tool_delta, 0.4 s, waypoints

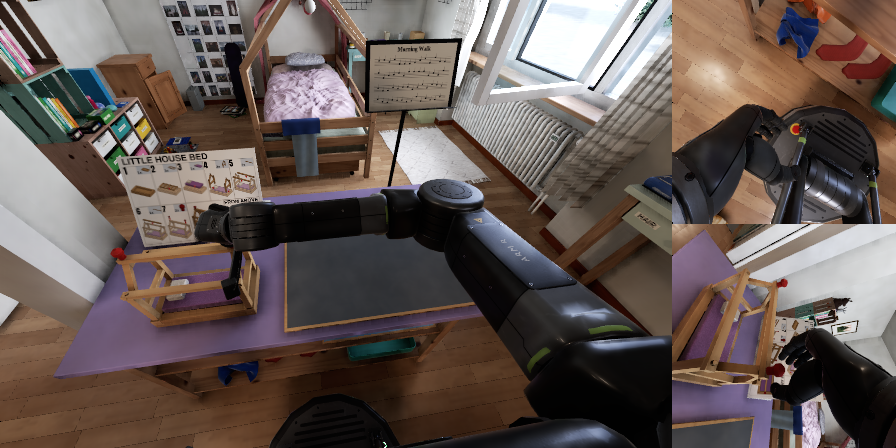R -244 430 362, -8 84 54, -98 -17 12, 38, tips 14 19 124, 21 72 126, 4 73 125, -12 74 121, -28 75 109. L -265 927 -43, 76 65 4, 62 -71 -34, 60, tips 15 -9 124, 21 -84 126, 4 -84 125, -12 -85 122, -28 -87 109. Base. Head -8 46. Camera 1437, 0 73 69, 100 0 0

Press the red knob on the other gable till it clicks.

R494502491501499499499t500501500i500500501m500500500r500501500l500500500 L500500500500500501501t500500500i500500500m500500500r500500500 B500500500 E501497
